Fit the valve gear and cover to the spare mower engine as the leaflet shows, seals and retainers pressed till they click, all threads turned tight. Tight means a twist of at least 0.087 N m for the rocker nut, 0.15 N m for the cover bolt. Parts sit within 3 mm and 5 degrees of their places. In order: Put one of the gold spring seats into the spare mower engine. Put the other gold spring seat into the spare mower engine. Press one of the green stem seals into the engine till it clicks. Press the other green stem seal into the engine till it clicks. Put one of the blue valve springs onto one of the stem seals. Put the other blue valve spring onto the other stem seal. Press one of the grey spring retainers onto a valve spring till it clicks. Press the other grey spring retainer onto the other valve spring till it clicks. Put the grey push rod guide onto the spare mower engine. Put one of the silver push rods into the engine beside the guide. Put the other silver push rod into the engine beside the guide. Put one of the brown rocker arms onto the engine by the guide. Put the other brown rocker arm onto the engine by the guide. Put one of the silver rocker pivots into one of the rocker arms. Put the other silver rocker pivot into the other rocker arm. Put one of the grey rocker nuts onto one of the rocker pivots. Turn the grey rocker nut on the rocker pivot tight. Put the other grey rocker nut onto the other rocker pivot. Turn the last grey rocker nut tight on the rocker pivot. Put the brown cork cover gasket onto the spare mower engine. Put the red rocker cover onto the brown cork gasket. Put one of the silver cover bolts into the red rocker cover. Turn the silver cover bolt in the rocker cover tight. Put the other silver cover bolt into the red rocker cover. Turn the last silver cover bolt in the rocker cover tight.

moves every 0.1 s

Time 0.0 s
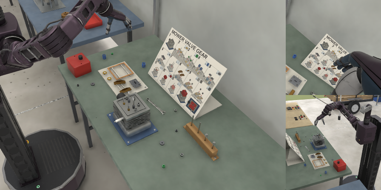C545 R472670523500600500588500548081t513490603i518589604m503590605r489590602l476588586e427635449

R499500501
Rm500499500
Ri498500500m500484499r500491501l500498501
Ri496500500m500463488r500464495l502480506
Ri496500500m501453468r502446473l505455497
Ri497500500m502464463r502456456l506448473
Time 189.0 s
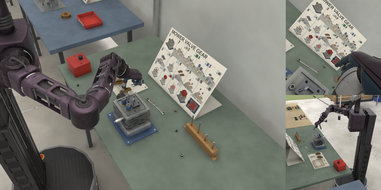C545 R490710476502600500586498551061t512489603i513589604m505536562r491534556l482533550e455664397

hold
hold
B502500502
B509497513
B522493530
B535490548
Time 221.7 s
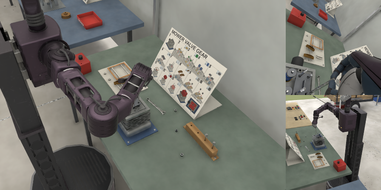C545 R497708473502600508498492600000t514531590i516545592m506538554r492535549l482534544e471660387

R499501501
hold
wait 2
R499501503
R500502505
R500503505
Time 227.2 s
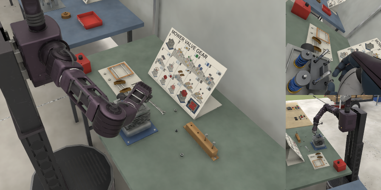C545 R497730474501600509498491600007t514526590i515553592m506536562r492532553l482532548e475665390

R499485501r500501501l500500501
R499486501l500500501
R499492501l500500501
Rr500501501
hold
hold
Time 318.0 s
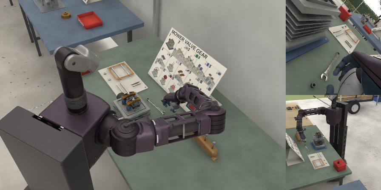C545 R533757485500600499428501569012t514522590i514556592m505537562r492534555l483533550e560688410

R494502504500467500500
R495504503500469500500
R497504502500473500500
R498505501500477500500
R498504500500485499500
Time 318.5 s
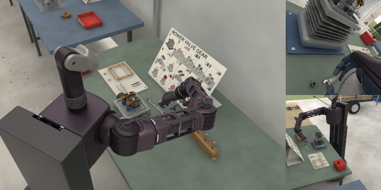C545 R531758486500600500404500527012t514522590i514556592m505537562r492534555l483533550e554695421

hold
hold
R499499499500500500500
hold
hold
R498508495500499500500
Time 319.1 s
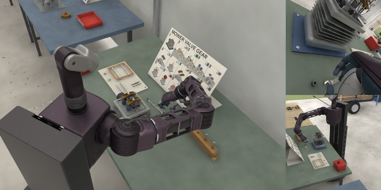C545 R531759486500600500402500520012t514522590i514556592m505537562r492534555l483533550e554695422

R498517491e501505496
R498523490500498500500
R498523494500498499500
R498520497500497499500
R498515499
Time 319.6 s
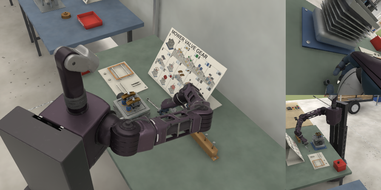C545 R531769483500600500402500517012t514522590i514556592m505537562r492534555l483533550e553699422

R499510499501497500500
R498508499
R499505499
R499503500
hold
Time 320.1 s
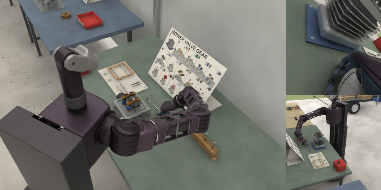C545 R530772483500600500401500515012t514522590i515556591m505537562r492534555l483533550e552702422

hold
R500501499t500501500
R500499498t500505500i500496501
hold
Ri500496500
Ri500495500
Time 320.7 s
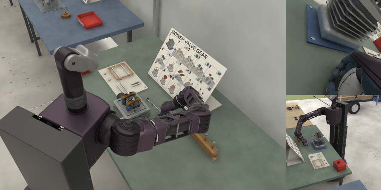C545 R531772483500600500401500515007t514526590i515553591m505537562r492534555l483533550e552702422

Rt500501500
Rt500502500i500496500
Rt500497500i500495500
Ri500497500
Rt500502499i500499499
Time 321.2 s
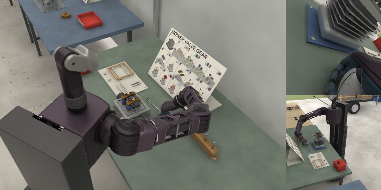C545 R531772483500600500401500515004t514525590i515547592m505537562r492534555l483533550e552702422

Rt501506498i500499499m500500497r500500498l500500498
Ri501498498
R499497500i501496498r500500497l500500498
R499495500m500500497l500500498
R499493500r500500498
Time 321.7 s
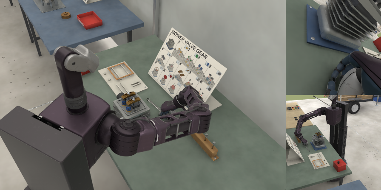C545 R531772483500600500401500515002t515528590i516547591m505537559r492534553l482533548e552701422

R499491500m500500497r500500498l500500498
R499489500t500503499m500500497r500500498
R499487499
R499491499r500501498l500501498
hold
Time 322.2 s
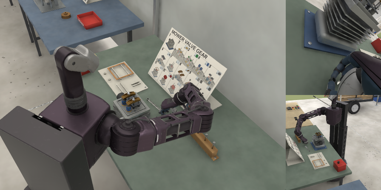C545 R531767483500600500401500515002t515528590i516547591m506537555r492534550l482534545e553699421

hold
hold
R496488500500501500500m500501499r499501499
R492475500500503500500e506485496
R485462499500506500500e510475490
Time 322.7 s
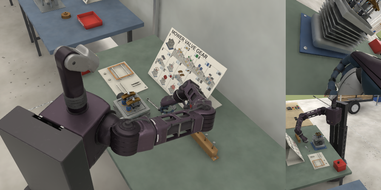C545 R529761483500600500401500517002t515528590i516547591m506538554r491535548l482534544e554696420

R478456498500508501500e510473490
R472452497500510501500
R469451498500511501500
R466453498500511502500
R465455498500510502500
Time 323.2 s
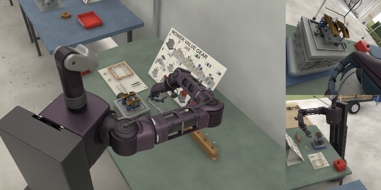C545 R515738482499600501406499534002t515528590i516547591m506538554r491535548l482534544e559683415

R463456497500508502500e500471499
R462457497500506502500
R459459497
R457462498500501502500
R456471497
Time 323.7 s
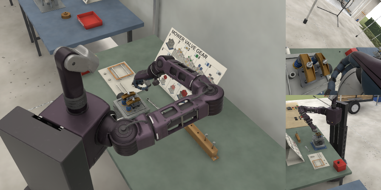C545 R496718481497600501409496541002t515528590i516547591m506538554r491535548l482534544e557670417

R457482497500500502500
R466498498e491491514
R478511499
R489517499500500501500
R495516499
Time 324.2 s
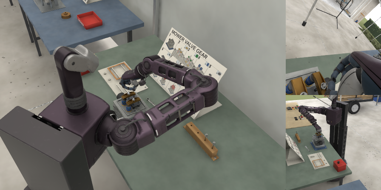C545 R484720480495600501409495541002t515528590i516547591m506538554r491535548l482534544e553667424

R498510499
hold
hold
hold
R500500501
R500501501501501501500
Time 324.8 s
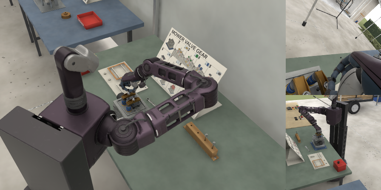C545 R484722480494600501409495540002t515528590i516547591m506538554r491535548l482534544e553669424

R500503501
R499505500
R499505500
R498505500
hold
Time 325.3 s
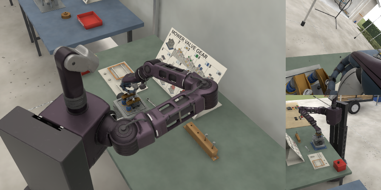C545 R484724480493600502409493541002t515528590i516547591m506538554r491535548l482534544e553670424

R499502499
R499501500
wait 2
Rt499502500
Rt500501500i500499500
Rt500499500i500501500
Rt500497500i499503500
Rt500496500i500504500
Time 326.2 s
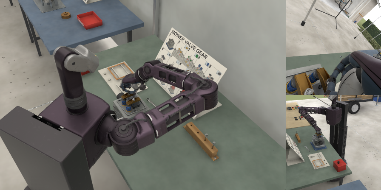C545 R484724480494600502409493541005t515526590i515549591m506538554r491535548l482534544e553671424

hold
Rt500499500i500504500m500499503r500500501l500500501
Ri499503500m500499505l500500503
R498499499500500499500m500499506r500499505l500499503
R498499499499500496500m500500505
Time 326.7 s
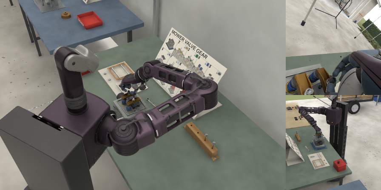C545 R484724480494600502409494541009t515524590i515553591m506537558r491535550l482534546e553670424

R498498499498500493500i500501500r500500503
R499498500m500500502r500500502l500500501
Rr500500502
Rl500500501
Rt500504501i500496501m500500501r500499502l501499502
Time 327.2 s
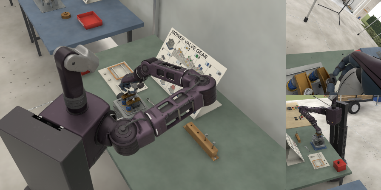C545 R485724480500600500409500541009t515524590i515554591m506536562r491534555l481533548e552668425

hold
Rt500504500i500495500
Ri501494500
Rt500497500i501495500
Rt500497500i501495500
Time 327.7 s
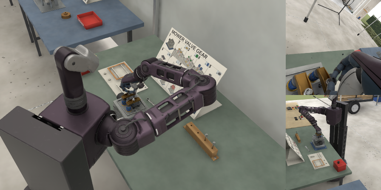C545 R485724480500600500409500541003t514526591i516547593m506536562r491533556l482532550e552668426

Rt500502499i500498498m500500499r500500499
Rt501506497i501495496m500500498r500500498l500501498
Rt501508496i501494495m500500497r500500497l501500498
Rm500500497l501500498
R499499499500502499500t501507498i502492496m500500497r500500497l501500498e499494500
R499499500500514499500m500500497e497478497
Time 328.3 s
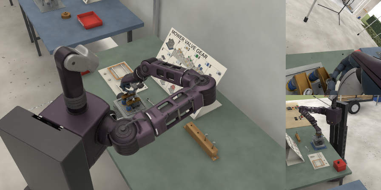C545 R485724480500600500409500541001t515528589i516547591m506537559r492533553l483533547e552667426

R499500499500527499500t500507497i501491495r500500498l500500498
R499500499501536500500m500500497r500500498l500500498e490461495
R499500498500538500500r500500498
R500500498500539501500
R500499499500540500500t501507497m500500498r500501498l500501499
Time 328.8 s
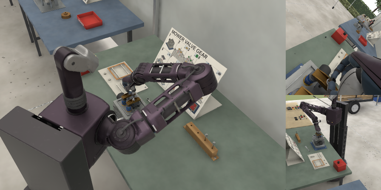C545 R485724480501600500439501579001t514528590i515547592m506537555r492533550l482533545e548654424

R500499499501545500500e492505515
R499499499501553500500
R498499498501560500500m500501499r500501499l500501499e467486534
R498499498501562500500e444464537
R498499498501562499500e426448533
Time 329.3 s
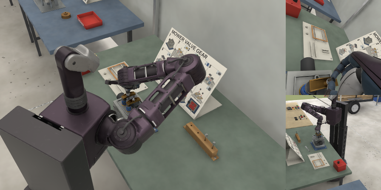C545 R485724479499600499519501598001t515529590i515547592m506537553r492534548l482534543e536650436

R498499498500563499500e417448525
R498499499501563499500
R498499499501562499500r500501499e453494519
R498499499500562500500e459501516
R498499499500562500500e457497511
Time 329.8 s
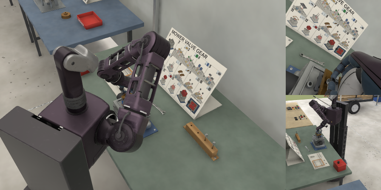C545 R485724479500600501597500523002t514528590i516546592m506538553r492535547l482535543e507638446

R497499499500562500500e458496508
R497499500500561500500e462499506
R497499501500548501500t501504499i501496498e472500504
R497499501500525500500t500499500i500501500
Rt500497500i500502500
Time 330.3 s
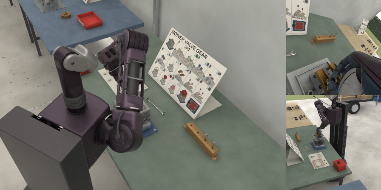C545 R485724478500600501582500443003t514528591i516547592m506538553r492536547l482535543e492637449

Rt500495500i499504499
Rt500495500i499507499m500499503r500500501l500500501
Rt500499500m500499506r500499503l500499503
Rt501501500i500503500m500499506r500497504l501498504
Rm500500505r500499505l501499504
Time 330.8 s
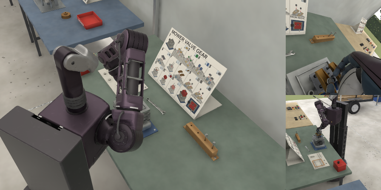C545 R484724479501600500582500442009t514524590i515555592m506536558r492534550l482534545e492637449

R500500499500486500500m500500504l500500503e508499499
R501500499500465500500r500500502l500500502e520499497
R501499500500449500500r500500502e527497494
R501499500500443500500l500500501
R500499500500443500500r500500502l500500501
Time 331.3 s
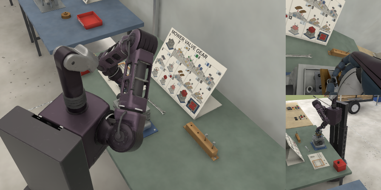C545 R485724479500600500599500487009t515525590i515554592m506536562r492534554l482533549e500636447

R499500500500443500500l500500501
R499500501500442500500
R500499501500443500500e531491481
R500499501500443500500
R500499501500442500500e541499477
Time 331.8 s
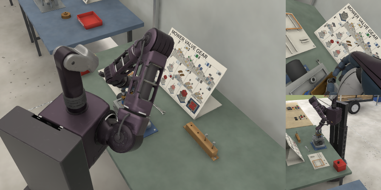C545 R485724479500600500559500581008t515525590i515554592m506536562r492534555l482533550e513631439

R499500502500442500500
R499500502500442500500e540504475
R499500501500442500500
R500500501500443500500
R500499502501454500500
